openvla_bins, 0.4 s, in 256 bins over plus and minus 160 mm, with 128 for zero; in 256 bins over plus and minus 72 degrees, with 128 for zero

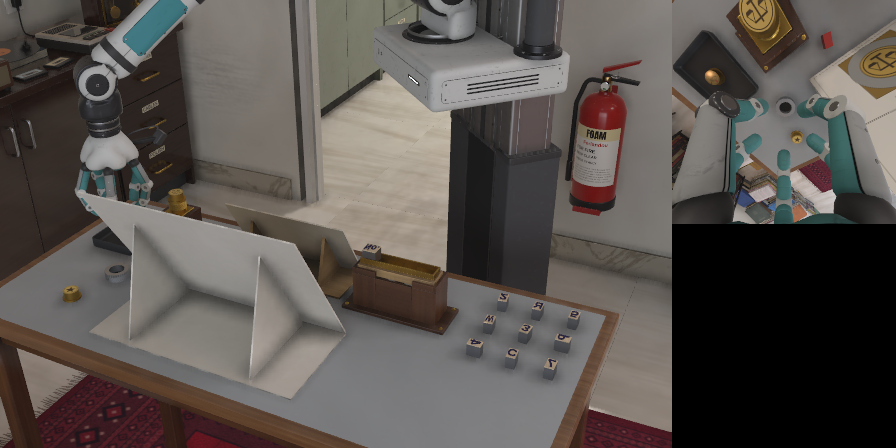R -417 -38 1600, 4 87 48, -47 44 -76, 63, tips 0 -42 146, 36 -12 146, 23 31 146, -23 31 146, -36 -11 146. Base. Camera 880, -3 -87 -48

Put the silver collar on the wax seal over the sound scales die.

120 147 131 127 90 108 109 128 130 127 128 128 128 128 128 128 128 128 128 128 129 128 128 128 128
